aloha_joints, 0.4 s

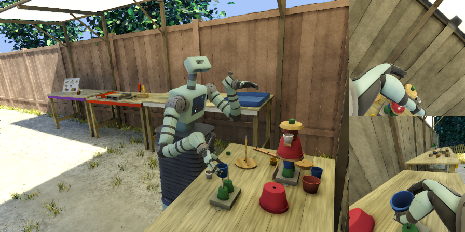R joints 12 40 26 110 36 -79 116, 530 -542 181, 79 15 -60, 18 -98 -1, 43, tips 12 10 104, 17 66 105, 3 65 105. L joints 65 0 -16 131 38 -117 147, 494 -29 470, 48 -87 -8, -87 -48 5, 81, tips 13 10 103, 18 -89 104, 3 -90 105. Torso joints 184. Base. Camera 922 -1418 728, -56 78 -28, 82 56 -8
[1.133, 0.008, -0.274, 2.283, 0.659, -2.037, 2.564, 1.00, 0.013, 0.010, 0.103, 0.018, -0.089, 0.104, 0.003, -0.090, 0.105, 0.208, 0.697, 0.449, 1.923, 0.635, -1.380, 2.029, 0.53, 0.012, 0.010, 0.104, 0.017, 0.066, 0.105, 0.003, 0.065, 0.105, 0.184, 0.000, 0.000, 0.000]

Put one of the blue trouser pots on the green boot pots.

[1.133, 0.008, -0.274, 2.283, 0.659, -2.037, 2.564, 1.00, 0.013, 0.010, 0.103, 0.018, -0.089, 0.104, 0.003, -0.090, 0.105, 0.169, 0.634, 0.408, 1.857, 0.516, -1.218, 1.987, 0.35, 0.013, 0.025, 0.102, 0.017, 0.056, 0.104, 0.004, 0.060, 0.104, 0.184, 0.000, 0.000, 0.000]
